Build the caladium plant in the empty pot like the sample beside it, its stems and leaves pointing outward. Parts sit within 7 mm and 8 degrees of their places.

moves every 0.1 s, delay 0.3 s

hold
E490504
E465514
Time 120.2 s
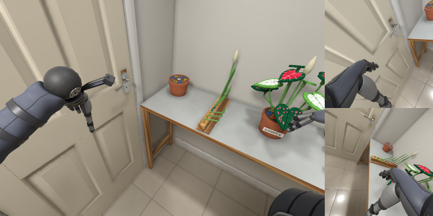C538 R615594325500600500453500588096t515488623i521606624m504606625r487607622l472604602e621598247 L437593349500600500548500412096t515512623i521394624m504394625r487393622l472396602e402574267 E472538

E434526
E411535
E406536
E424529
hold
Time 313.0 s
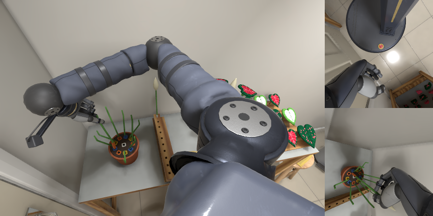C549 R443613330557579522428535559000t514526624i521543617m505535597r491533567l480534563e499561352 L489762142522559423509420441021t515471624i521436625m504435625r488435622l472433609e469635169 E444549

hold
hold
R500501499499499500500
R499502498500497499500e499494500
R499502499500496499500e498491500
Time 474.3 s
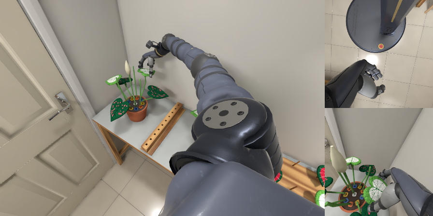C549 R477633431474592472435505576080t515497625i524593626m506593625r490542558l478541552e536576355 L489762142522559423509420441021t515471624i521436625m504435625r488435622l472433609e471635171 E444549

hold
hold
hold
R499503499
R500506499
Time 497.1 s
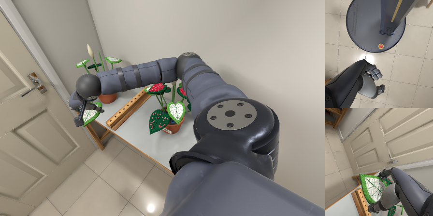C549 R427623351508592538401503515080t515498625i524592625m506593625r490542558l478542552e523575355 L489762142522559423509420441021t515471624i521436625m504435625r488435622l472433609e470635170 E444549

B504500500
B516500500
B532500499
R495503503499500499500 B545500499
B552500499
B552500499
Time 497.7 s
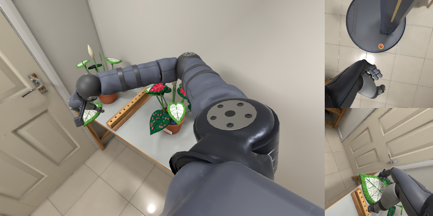C548 R426622351508592538401502515080t515498625i524592625m506593625r490542558l478542552e521575357 L488762143522560423509420441021t515471624i521436625m504435625r488435622l472433609e468635171 E444549

B546500498
B534500498
B518500499
R505497497
hold
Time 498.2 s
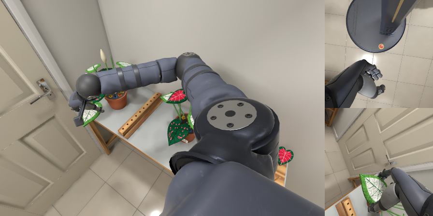C549 R427624351509592537401504515080t515498625i524592625m506593625r490542558l478542552e525575354 L491761141522559422509420441021t515471624i521436625m504435625r488435622l472433609e472635169 E444549

hold
Rt501506501
hold
hold
hold
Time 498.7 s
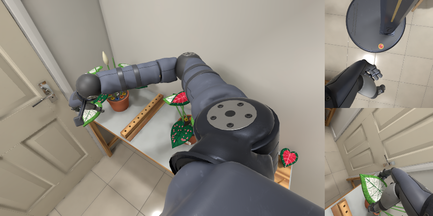C548 R426622351508592537401503515080t515498625i524592625m506593625r490542558l478542552e522575356 L489762142522559423509420441021t515471624i521436625m504435625r488435622l472433609e469635171 E444549

hold
R503495507500496500500
R503491518500492499500
R503489532499490499500
R503489541499489499500
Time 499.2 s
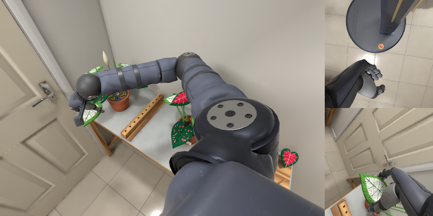C549 R427623351509592537401503515080t515498625i524592625m506593625r490542558l478542552e523575355 L490762142522559423509420441021t515471624i521436625m504435625r488435622l472433609e470635170 E444549

R504488546500488500500
R505488548500488500500
R504488549500489499500
R503490549501490499500
R503492549501490500500
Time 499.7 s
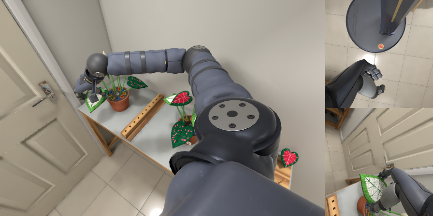C549 R428618369503592538400505496080t515498625i524592625m506593625r490542558l478542552e530570357 L489762142522559423509420441021t515471624i521436625m504435625r488435622l472433609e470635170 E444549

R504494548501490500500
R504498544501491499500
R504503539501492499500
R503510528501494500500
R502516517501496500500
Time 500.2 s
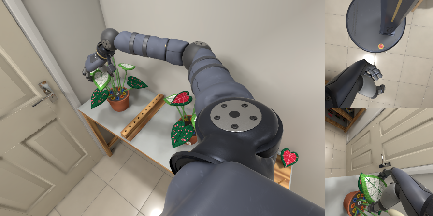C549 R430613393497592538402506479080t515498625i524592625m506593625r490542558l478542552e528567357 L489762142522559423509420441021t515471624i521436625m504435625r488435622l472433609e470635170 E444549

R501518508e494503499
R501516503
R501509500501500500500
hold
hold
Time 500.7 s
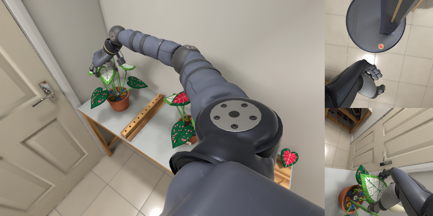C549 R431619409494592538406507468080t515498625i524592625m506593625r490542558l478542552e521569356 L489762142522559423509420441021t515471624i521436625m504435625r488435622l472433609e470635170 E444549

hold
hold
Rt499507501
R499499500
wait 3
R500507501499499499500
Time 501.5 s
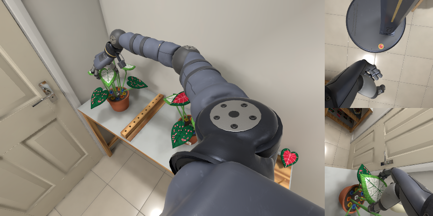C549 R431621409494592539406507468080t515498625i524592625m506593625r490542558l478542552e521570356 L489762142522559423509420441021t515471624i521436625m504435625r488435622l472433609e470635170 E444549

R501515502499498498500
R501519503
R501518503499499499500
R501515501
R501512500
R500506500
